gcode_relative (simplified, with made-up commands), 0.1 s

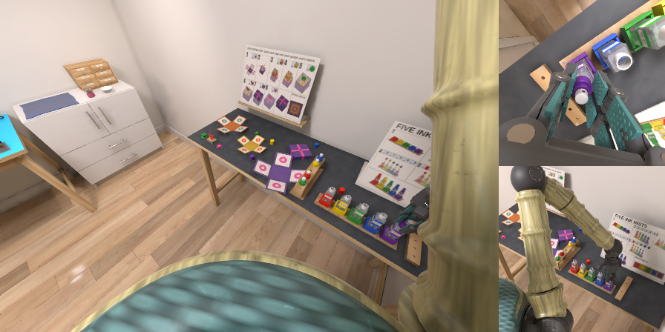R 457 -427 113, 1 0 -100, 97 24 1, 23. Camera 128 17 623, 67 14 -73, 21 -98 0

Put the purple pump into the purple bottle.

G91 G1 X-0.5 Y0.2 Z-0.2 A0.0 B0.1 C-9.4 S0.3
